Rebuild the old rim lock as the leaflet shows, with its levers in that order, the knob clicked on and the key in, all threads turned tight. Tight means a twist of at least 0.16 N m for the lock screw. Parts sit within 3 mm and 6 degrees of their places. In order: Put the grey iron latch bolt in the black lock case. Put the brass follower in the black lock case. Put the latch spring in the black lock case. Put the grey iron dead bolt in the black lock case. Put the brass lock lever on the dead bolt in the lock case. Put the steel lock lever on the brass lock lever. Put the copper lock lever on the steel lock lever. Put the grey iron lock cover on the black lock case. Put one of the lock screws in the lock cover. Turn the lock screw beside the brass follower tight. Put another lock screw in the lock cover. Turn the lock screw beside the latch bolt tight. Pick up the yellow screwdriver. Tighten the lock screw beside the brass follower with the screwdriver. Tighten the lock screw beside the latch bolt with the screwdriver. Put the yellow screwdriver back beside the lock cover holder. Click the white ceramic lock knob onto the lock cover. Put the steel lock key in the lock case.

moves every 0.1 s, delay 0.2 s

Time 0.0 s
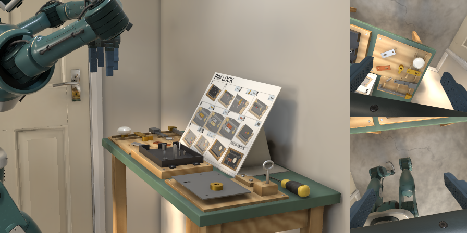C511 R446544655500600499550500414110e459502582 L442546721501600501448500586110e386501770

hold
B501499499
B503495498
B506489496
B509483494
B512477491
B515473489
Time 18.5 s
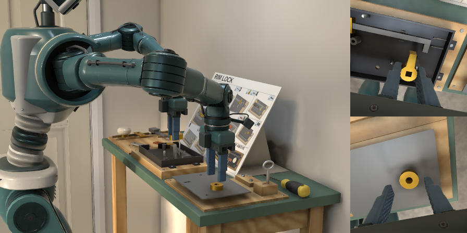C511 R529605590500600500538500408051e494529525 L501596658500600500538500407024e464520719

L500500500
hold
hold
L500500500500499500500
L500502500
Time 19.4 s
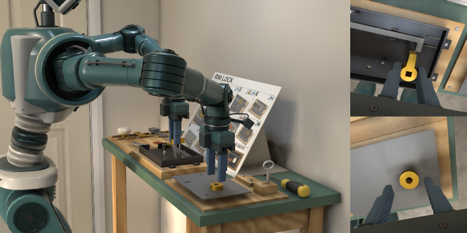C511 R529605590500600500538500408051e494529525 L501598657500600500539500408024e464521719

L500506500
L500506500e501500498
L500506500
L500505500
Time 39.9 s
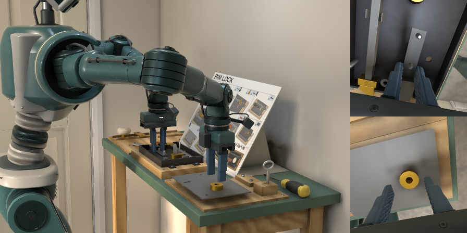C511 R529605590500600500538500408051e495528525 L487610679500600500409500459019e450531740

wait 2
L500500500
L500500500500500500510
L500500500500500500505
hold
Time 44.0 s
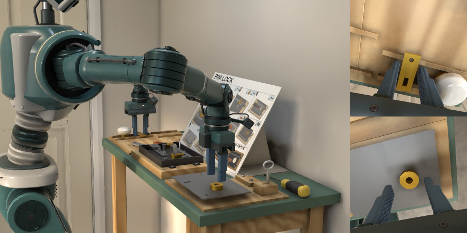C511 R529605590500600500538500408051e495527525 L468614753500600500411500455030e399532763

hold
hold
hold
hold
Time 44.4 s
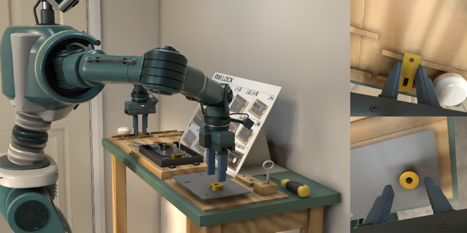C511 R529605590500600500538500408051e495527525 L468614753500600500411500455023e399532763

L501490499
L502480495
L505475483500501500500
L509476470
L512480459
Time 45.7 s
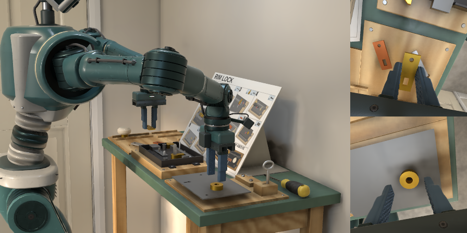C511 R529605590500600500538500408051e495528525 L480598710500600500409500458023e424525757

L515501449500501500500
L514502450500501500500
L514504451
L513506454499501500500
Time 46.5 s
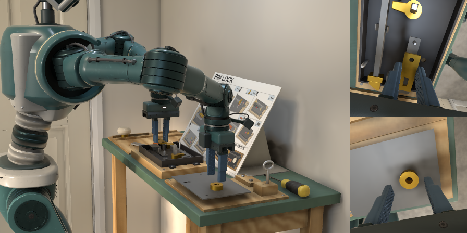C511 R529605590500600500538500408051e495527525 L491602672500600500408500460023e455528735

hold
L500500500
hold
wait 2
L500502501
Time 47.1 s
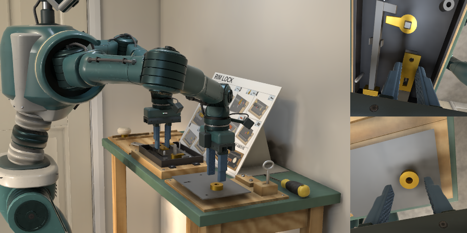C511 R529605590500600500538500408051e495527525 L491605670500600500408500461023e456530734

L500504501
L500505500
L500505500
L500506500
L500506500e502500497
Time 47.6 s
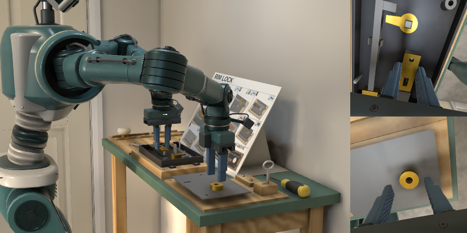C511 R529605590500600500538500408051e495527525 L491606671500600500408500461023e456531734

L500505500
L500505500
L500505500
L500503500
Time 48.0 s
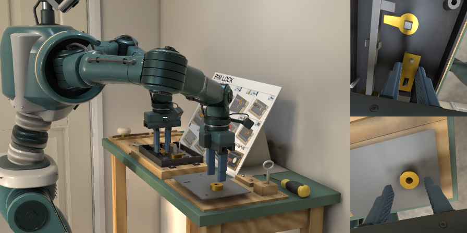C511 R529605590500600500538500408051e495528525 L491609671500600500408500461023e456531733

L500500500
hold
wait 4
L500500500500500500510
L500500500500500500506
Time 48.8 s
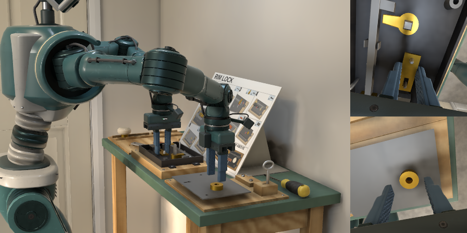C511 R529605590500600500538500408051e495528525 L491609671500600500408500461023e456531733

hold
hold
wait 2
L500490500
L500481501500503500500
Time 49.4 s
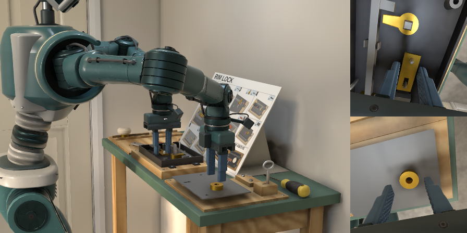C511 R529605590500600500538500408051e495528525 L491609671500600500408500461029e456531733

L498481506500516501500
L494488513500530501500
L491493520500537501500
L490495524500539502503
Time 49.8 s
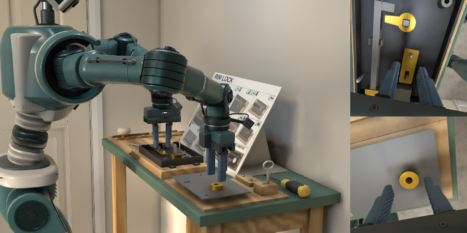C511 R529605590500600500538500408051e495528525 L490603672499600500403499475029e454528736

L489497527500539502500
L488498528500539502504
L487499530500539502500
L487500530499539502500e478496516
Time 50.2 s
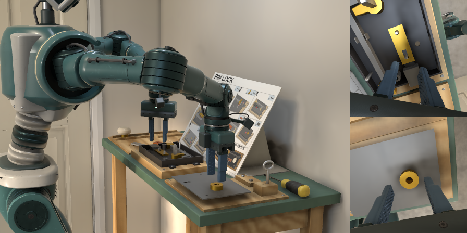C511 R529605590500600500538500408051e495528525 L486601682498600501405497530033e446527743

L487502531499539502500e476497517
L486503531499539502500e475499516
L486503531499539503503e477500514
L487505530499539503500e477501513
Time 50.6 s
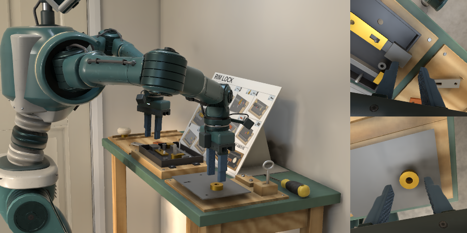C511 R529605590500600500538500408051e495528525 L481602695496600502435496576033e436526751

L488506529498539502500e476501512
L488508528498539502500
L489509527498539503500
L489512524498538503500
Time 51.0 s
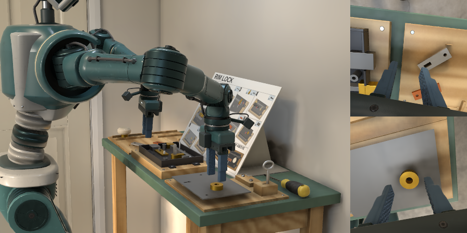C511 R529605590500600500538500408051e495528525 L476604708494600503485496599036e426527756

L492515518498533503503
L495514511499527502500
L498510505499517501500
hold
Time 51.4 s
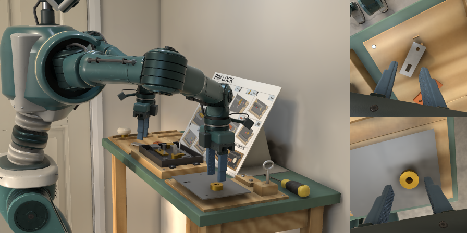C511 R529605590500600500538500408051e495528525 L472609716491600504535499594039e422529758

hold
hold
hold
hold
L499504499501499501500
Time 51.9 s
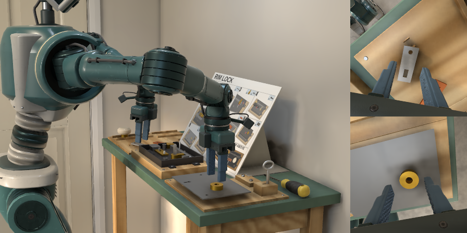C511 R529605590500600500538500408051e495528525 L472611717491600504544500590039e421530758

L498509499501498501500
L498511500
L499509500
L500505500
hold
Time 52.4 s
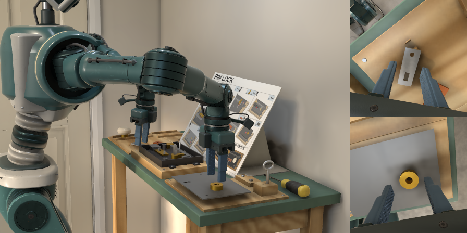C511 R529605590500600500538500408051e495528525 L471614717490599505543500590039e422531758

hold
L500500500500500500474
hold
hold
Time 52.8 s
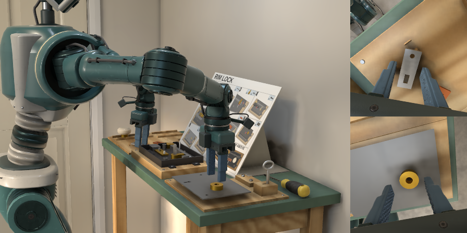C511 R529605590500600500538500408051e495528525 L471615717490599505543500590036e423531758

hold
hold
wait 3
L501490497501490500500e502492499
L503480493502480499500
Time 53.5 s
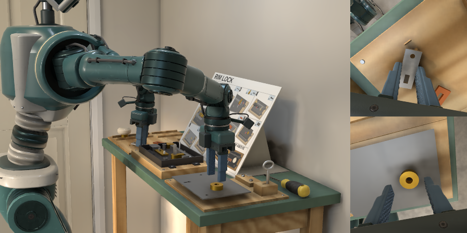C511 R529605590500600500538500408051e495528525 L471615717490599505543500590023e423531758

L507476486503470497500
L509479479502464497500
L511484475502461497500
L513488472502460497500
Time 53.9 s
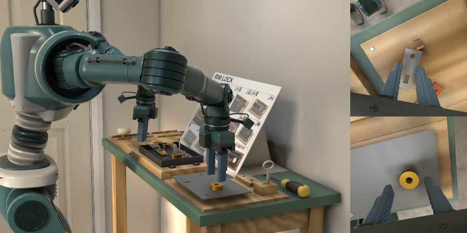C511 R529605590500600500538500408051e495528525 L473608713492600505512496599023e425528757

L513491471502460497500e525495487
L513493470502460498500
L514494469502460497500
L514496468501459497500
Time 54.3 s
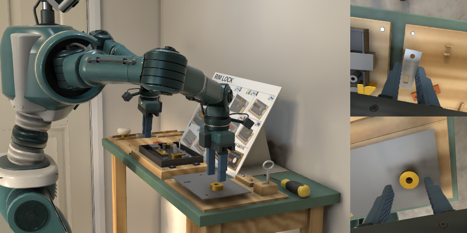C511 R529605590500600500539500408051e495527525 L478603701493600503457494590023e435526752

L513497469501459497500
L513499470501459498500
L513500470501459498500e524499480
L513501471500460498500
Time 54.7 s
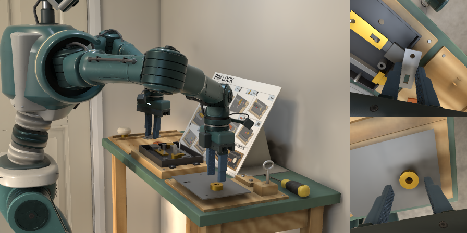C511 R529605590500600500538500408051e495527525 L483601688496600502414495551023e445527745

L513502472500460497500
L511504475500460498500
L508507481500464498500
L505509488499470498500
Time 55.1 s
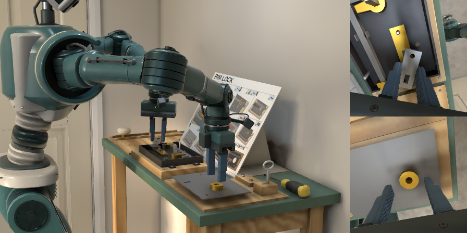C511 R529605590500600500538500408051e495528525 L488602676498600501400498496023e453527737

L502507494499482499500
L501503498
hold
hold
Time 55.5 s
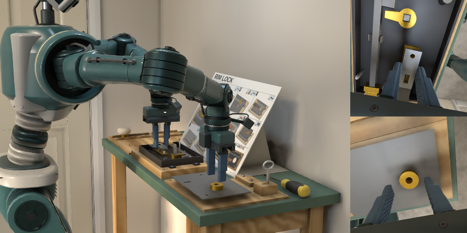C511 R529605590500600500538500408051e495528525 L490605672500600499408499461023e455530735

hold
L500500501
L501501501
L501503501
L500505500
L500505500
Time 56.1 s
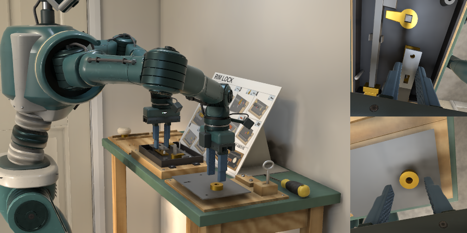C511 R529605590500600500538500408051e495528525 L491605672500600499408499462023e455530735

L500505500
L500504500
L500504500
L500504500
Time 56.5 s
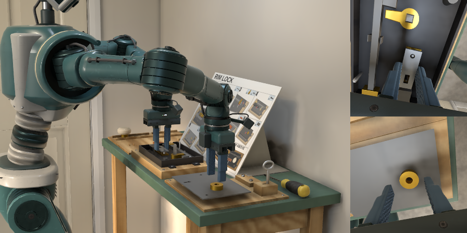C511 R529605590500600500538500408051e495528525 L490607672499600500408499462023e455531735

L500505500
hold
L500500500
hold
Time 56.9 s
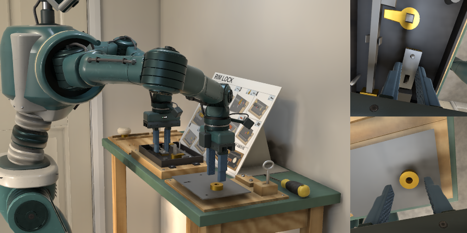C511 R529605590500600500538500408051e495527525 L491608672500600500408499462023e455532735

hold
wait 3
L500500500500500500510
L500500500500500500506
hold
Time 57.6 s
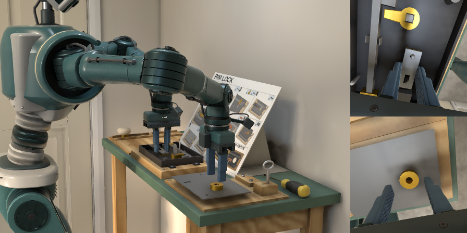C511 R529605590500600500538500408051e495528525 L491608672500600500408499462023e455532735

hold
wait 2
L500491501500499500500
L500482505500497500500
L500481519501494500500
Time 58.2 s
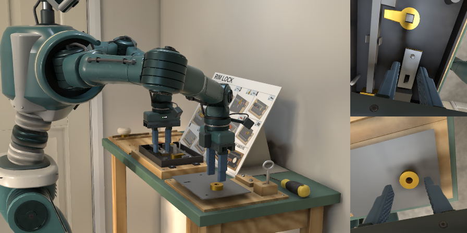C511 R529605590500600500538500408051e495528525 L490608672499600500408499462029e455531735

L499488534501490500503
L499494546500489500500
L499498551500489500500
L499501553501489500500
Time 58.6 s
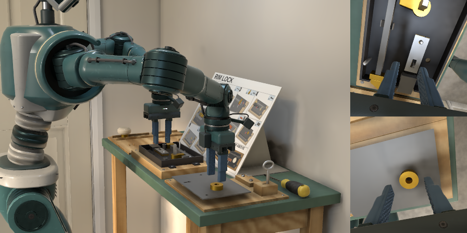C511 R529605590500600500538500408051e495528525 L490602682500600500412500452032e447528743

L498503553501489500503
L498506553501489500500
L498509551500489500500e473502515
L499513547500489500500e478502511
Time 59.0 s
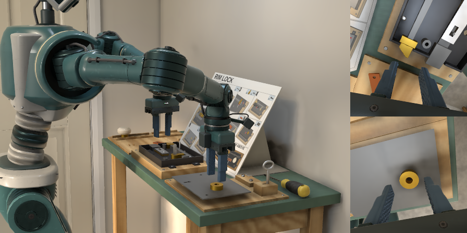C511 R529605590500600500538500408051e495528525 L490602704500600500421500439035e434529752

L499516541501490500500
L500518529501492500500
L500517517500494500503
L500511507500497500500
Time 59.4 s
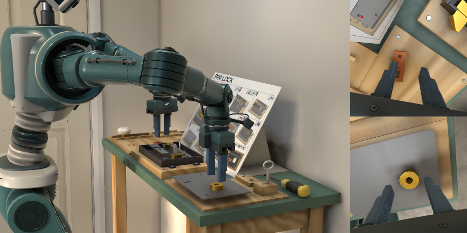C511 R529605590500600500538500408051e495528525 L490608722500600501431500428035e427531756

hold
L500500499
hold
hold
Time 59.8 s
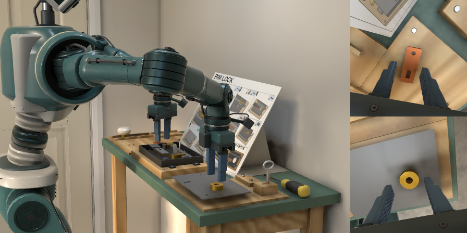C511 R529605590500600500538500408051e495528525 L490612725500600500434500425038e427532756

hold
L499505500500499500500
L498509499500498500500
L498511499500498500500
L500508500
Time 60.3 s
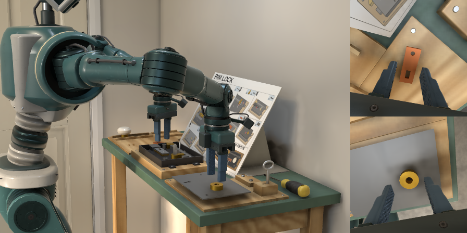C511 R529605590500600500538500408051e495528525 L490613725500600500435500424038e427533756

L500505500
hold
hold
L500501500500500500474
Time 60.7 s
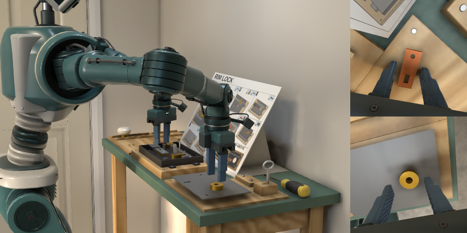C511 R529605590500600500538500408051e495528525 L490615725500600501436500423038e427534756

hold
hold
hold
hold
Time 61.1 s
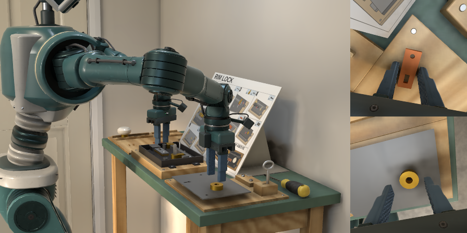C511 R529605590500600500538500408051e495528525 L490615725500600501436501423024e427534756

hold
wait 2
R501508500 L500491497500502500500
R502516499 L500481492500504500500
R502519499 L502474480500506500500
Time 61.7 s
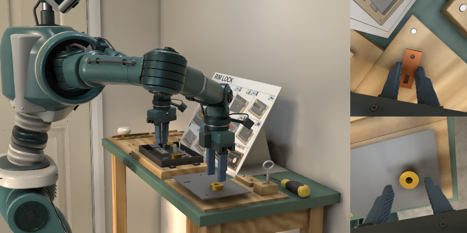C511 R529606590500600500538500408051e495528525 L489615724500600500435500424023e427533756

R500516500500500500473 L502474468500509500500
R500509500 L502479457500511500500
L501484452500511500500e523490488
L501489450499511500500
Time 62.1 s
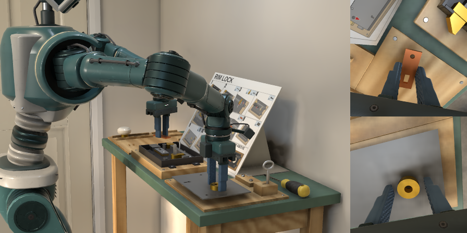C511 R529612590500600500539500408040e496530527 L490605712501600501426501432023e431529754

L502493449499511500500
L502496449499511500500
L502499449500511500500
L502501452500511500500
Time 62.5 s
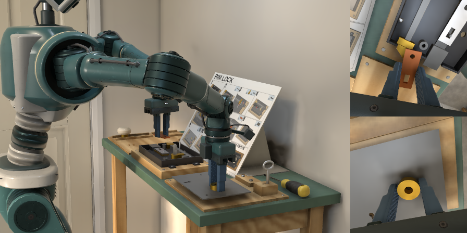C511 R529612590500600500539500408034e496530527 L490601691500600500417500445023e443528747

L501504457500511500500
L501508469499509500500
L500510481499507500500
L500507492
